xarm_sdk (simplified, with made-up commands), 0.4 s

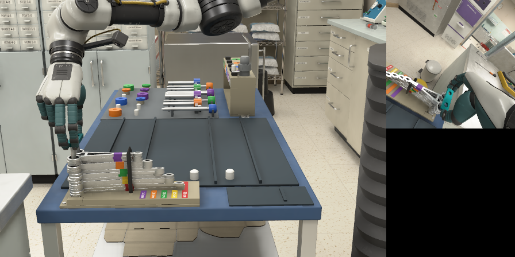R 402 -670 131, -1 0 -100, 94 34 -1, 50, tips 15 13 124, 24 78 125, 6 78 125, -10 43 56, -22 42 50. Base. Camera 1149 -159 426, -89 -33 -31, -34 94 -1
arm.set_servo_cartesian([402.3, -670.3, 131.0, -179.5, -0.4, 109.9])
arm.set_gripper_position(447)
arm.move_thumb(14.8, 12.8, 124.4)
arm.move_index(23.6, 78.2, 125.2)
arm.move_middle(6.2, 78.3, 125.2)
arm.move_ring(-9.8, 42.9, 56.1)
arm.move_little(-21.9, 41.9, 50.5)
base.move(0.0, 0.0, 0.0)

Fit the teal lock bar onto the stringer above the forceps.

arm.set_servo_cartesian([402.3, -669.9, 127.3, -179.5, -0.4, 109.9])
arm.set_gripper_position(317)
arm.move_thumb(16.1, 37.8, 120.4)
arm.move_index(22.6, 66.4, 123.8)
arm.move_middle(5.6, 66.3, 122.3)
arm.move_ring(-9.9, 43.1, 56.0)
arm.move_little(-21.5, 42.0, 50.3)
base.move(0.1, 0.0, 0.0)
